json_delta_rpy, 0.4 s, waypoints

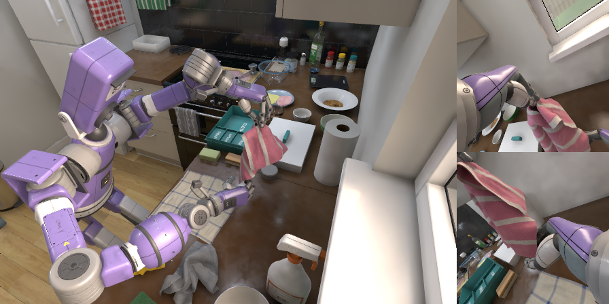R 562 61 110, -13 94 -31, 99 14 0, 30, tips 15 24 124, 21 70 125, 4 69 125, -13 69 122. L 619 90 333, 30 5 -95, -94 -17 -30, 0, tips 11 -44 124, 22 -49 125, 1 -53 127, -12 -47 122. Base. Camera 723 -506 754, -24 71 -66, 96 29 -5

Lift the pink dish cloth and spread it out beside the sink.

{"right": {"position": {"x": 0.0, "y": -0.1, "z": 0.0}, "grip": 0.19, "thumb": {"thumb_x": 0.1, "thumb_y": 5.7, "thumb_z": 0.0}, "index": {"index_x": 0.0, "index_y": -6.3, "index_z": 0.0}, "middle": {"middle_x": 0.0, "middle_y": -7.8, "middle_z": 0.0}, "ring": {"ring_x": 0.0, "ring_y": -7.9, "ring_z": 0.0}}, "left": {"position": {"x": 0.0, "y": 0.0, "z": 0.1}, "thumb": {"thumb_x": 8.9, "thumb_y": -38.5, "thumb_z": -22.0}, "index": {"index_x": -3.6, "index_y": 23.6, "index_z": -12.9}, "middle": {"middle_x": 4.8, "middle_y": 14.9, "middle_z": -8.0}, "ring": {"ring_x": 0.0, "ring_y": -0.8, "ring_z": -0.1}}}
